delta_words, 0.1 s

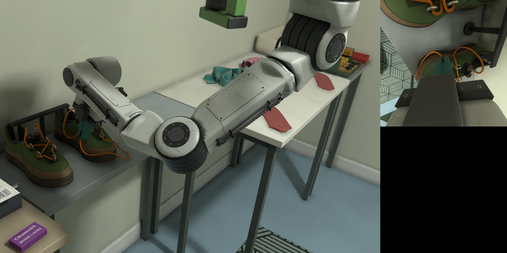R -248 574 981, -28 94 20, -77 -35 54, 5. Camera 664, 5 47 88, 99 -10 0

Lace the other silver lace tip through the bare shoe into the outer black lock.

R right 1 away 2 tipaway 0 open 15
